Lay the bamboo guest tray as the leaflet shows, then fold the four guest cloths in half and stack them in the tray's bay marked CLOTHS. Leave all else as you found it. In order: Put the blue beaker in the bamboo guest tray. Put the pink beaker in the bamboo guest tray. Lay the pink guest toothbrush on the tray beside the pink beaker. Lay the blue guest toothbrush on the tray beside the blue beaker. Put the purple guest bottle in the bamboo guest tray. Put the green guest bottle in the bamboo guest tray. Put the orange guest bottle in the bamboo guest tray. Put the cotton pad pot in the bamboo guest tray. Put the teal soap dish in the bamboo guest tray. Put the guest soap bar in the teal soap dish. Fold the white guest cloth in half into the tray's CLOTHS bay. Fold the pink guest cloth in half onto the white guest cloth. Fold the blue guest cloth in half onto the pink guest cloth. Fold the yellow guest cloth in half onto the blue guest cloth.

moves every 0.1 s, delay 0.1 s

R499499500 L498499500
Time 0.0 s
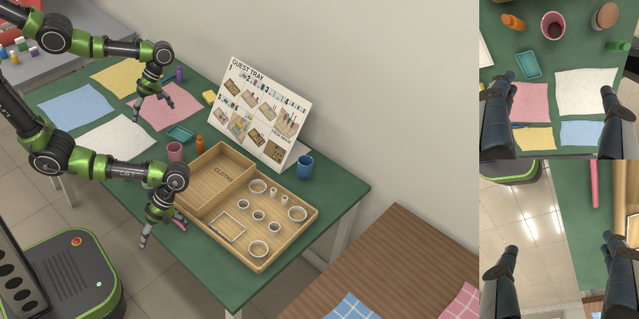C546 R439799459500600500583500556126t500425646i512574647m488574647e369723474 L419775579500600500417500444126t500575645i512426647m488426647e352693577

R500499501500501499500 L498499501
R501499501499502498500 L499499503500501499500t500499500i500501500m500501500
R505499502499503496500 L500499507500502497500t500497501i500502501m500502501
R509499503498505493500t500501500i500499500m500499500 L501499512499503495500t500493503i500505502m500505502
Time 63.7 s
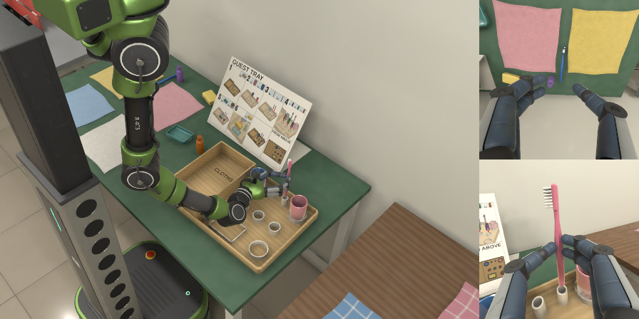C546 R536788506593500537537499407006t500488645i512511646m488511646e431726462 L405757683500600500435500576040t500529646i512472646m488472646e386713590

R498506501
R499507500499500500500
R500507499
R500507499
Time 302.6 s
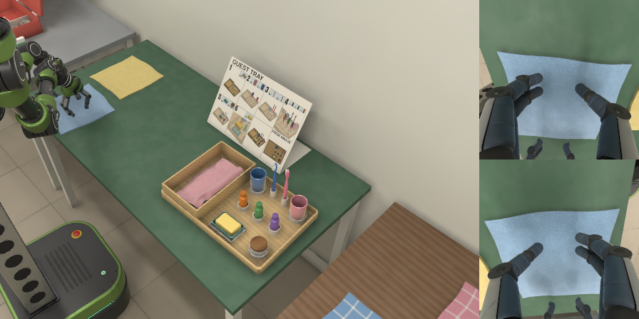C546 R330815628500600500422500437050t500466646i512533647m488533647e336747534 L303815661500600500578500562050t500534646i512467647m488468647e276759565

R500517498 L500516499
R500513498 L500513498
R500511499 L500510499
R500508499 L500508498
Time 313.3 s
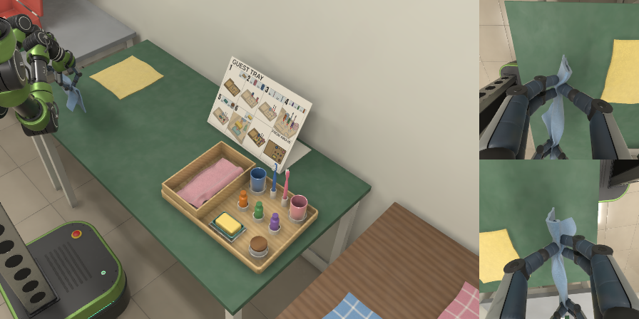C546 R330783628500600500422500437001t500491642i512509645m488510645e336747535 L303783661500600501578500562000t500507643i512491646m488491645e277759571

hold
hold
hold
hold
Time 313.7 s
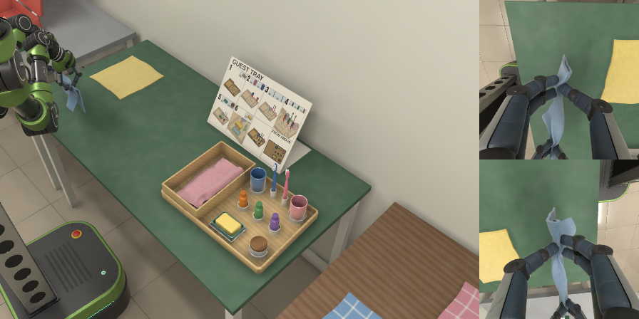C546 R330783628500600500422500437001t500491642i512509645m488510645e336747535 L303783662500600500578500562000t500507643i512491646m488491645e277759571

hold
hold
hold
hold
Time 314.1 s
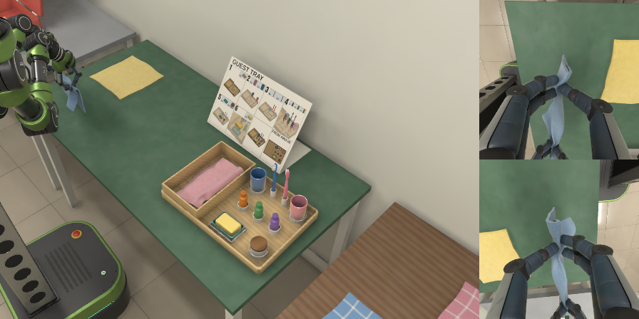C546 R330783628500600500422500437001t500491642i512509645m488510645e336747535 L303783662500600500578500562000t500507643i512491646m488491645e277759571

hold
hold
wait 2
B501500497
B503499488
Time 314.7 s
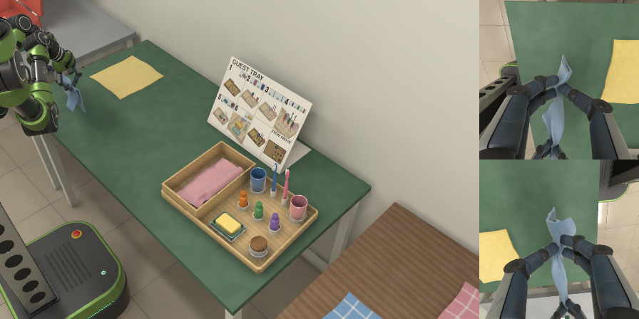C546 R330783628500600500422500437001t500491642i512509645m488510645e336747535 L304783662500600500578500562000t500507643i512491646m488491645e277759571

B505498477
B507497465
B510497455
B512496446
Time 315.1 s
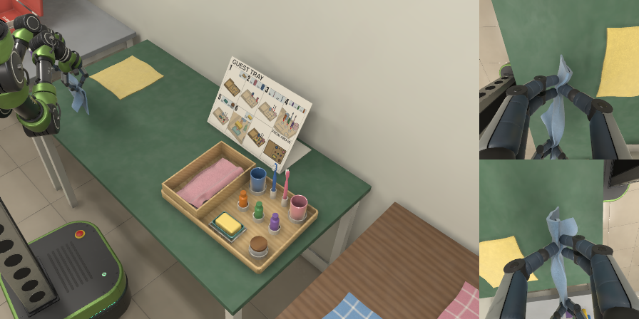C546 R339783627500600500418500443001t500491642i512509645m488510645e339747533 L315783661500600500582499557000t500507643i512491646m488491645e282759573

B513495438
B515494431
B516494427
B516494425
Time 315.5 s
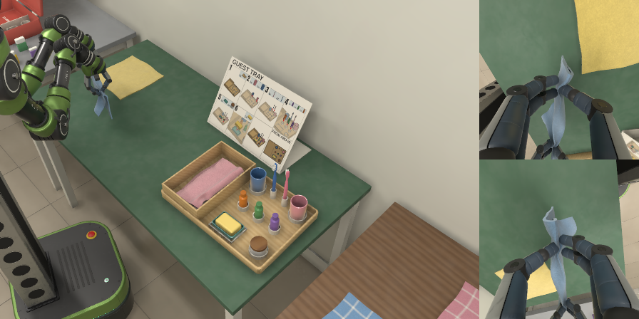C546 R368783617500600500408500461001t500491642i512509645m488510645e349747525 L352783656500600500592500538000t500507643i512491646m488492645e303759577

Rt500510496 B516494424
B516494425
B515494428
Rm500492497 B514494432
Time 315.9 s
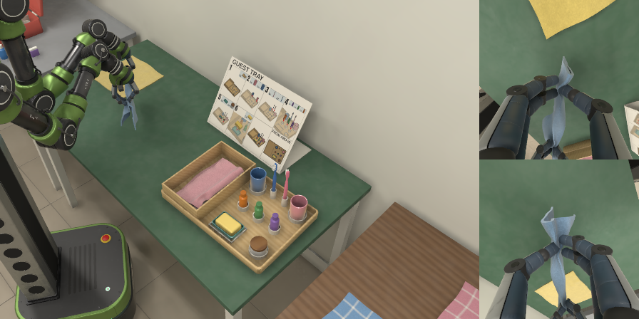C546 R396783600500600500401500484000t500492642i512508645m488510645e355747515 L389783642500600500599500516000t500507643i512491646m488492645e323759576

B513495439
B511496448
B509497457
B507498467
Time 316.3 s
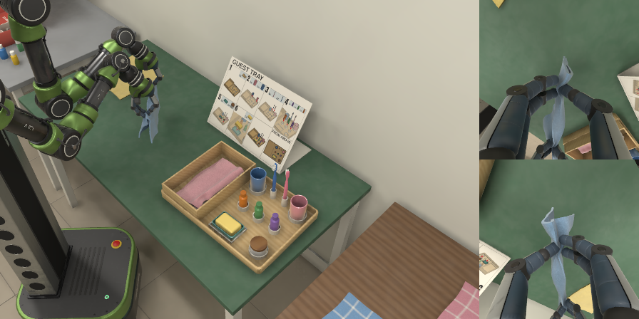C546 R414783582500600501400500501000t500492642i512508645m488510645e359747506 L415783625500600500600500498000t500507643i512491646m488492645e337759572

B505499478
B502499490
hold
hold
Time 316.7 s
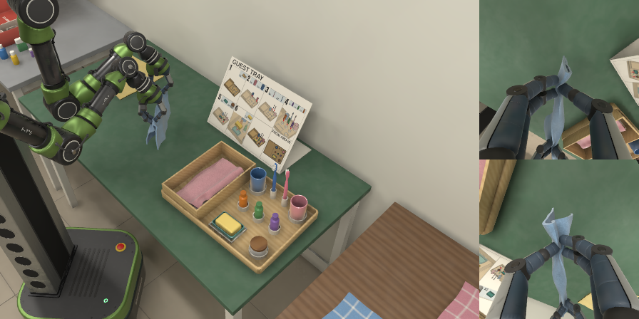C546 R419783577500600500400500507000t500492642i512508645m488510645e359747504 L422783619500600500600500493000t500507643i512491646m488492645e341759571

hold
hold
L500499499
hold
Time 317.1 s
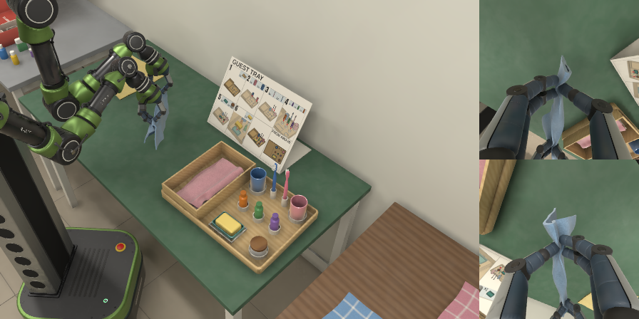C546 R419783577500600500400500507000t500492642i512508645m488510645e360747504 L422783619500600500600500493000t500507643i512491646m488492645e341759571

hold
hold
hold
hold
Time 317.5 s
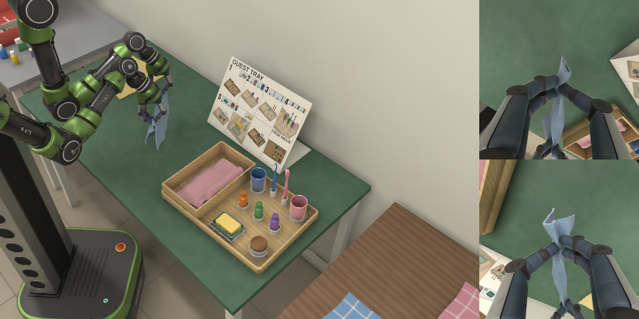C546 R419783577500600500400500507000t500492642i512508645m488510645e360747504 L422783619500600500600500493000t500507643i512491646m488492645e341759571

hold
hold
hold
hold
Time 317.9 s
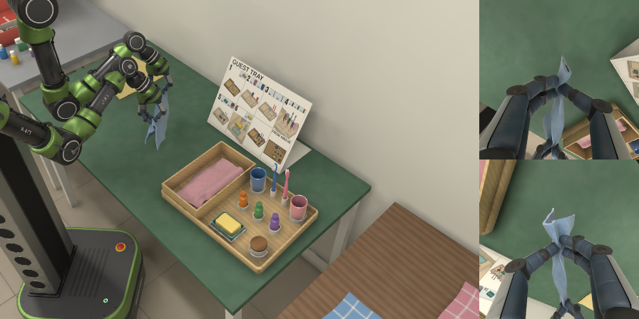C546 R419783577500600500400500507000t500492642i512508645m488510645e360747504 L422783619500600500600500493000t500507643i512491646m488492645e341759571

hold
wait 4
R500500497500501500500 L501500497500501500500
R501500493500503500500 L505500493500503500500
R502501488500506500500 L510501487500506500500
